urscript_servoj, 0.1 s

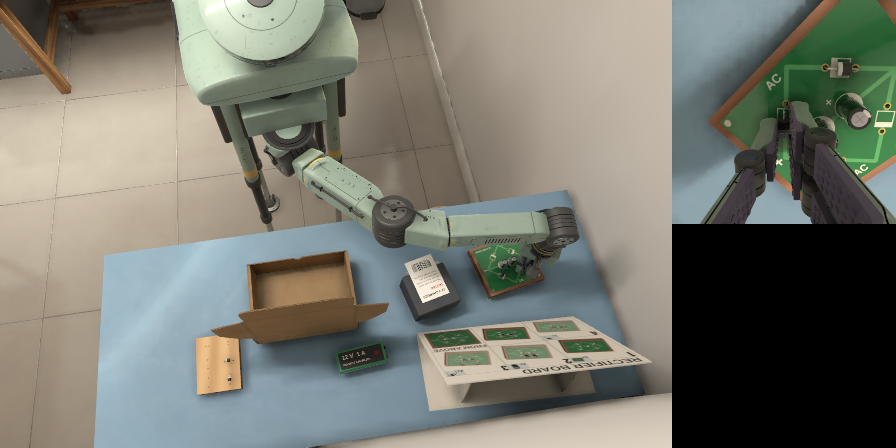R joints -25 104 -96 52 -77 92 117, 655 525 61, 3 3 -100, -65 -76 -4, 7. Torso joints 572. Base. Camera 921 -40 1265, -39 8 -92, 25 97 -2
servoj([-0.4322, 1.8122, -1.6770, 0.9005, -1.3367, 1.6041, 2.0405])
rq_move(239)
set_torso([0.572])
set_base([0.000, 0.000, 0.0000])

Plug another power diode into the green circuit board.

servoj([-0.4271, 1.8035, -1.6809, 0.9127, -1.3407, 1.5928, 2.0461])
rq_move(255)
set_base([0.000, 0.000, -0.0001])
